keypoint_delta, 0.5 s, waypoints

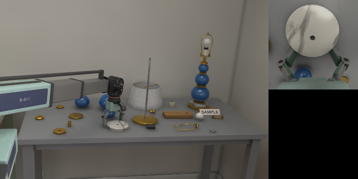R -70 688 1638, 0 100 0, -79 0 -61, 96. Base. Camera 1412, 2 29 96, 100 -7 0

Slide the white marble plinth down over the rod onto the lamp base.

R538501450502499500501499500 B500500500
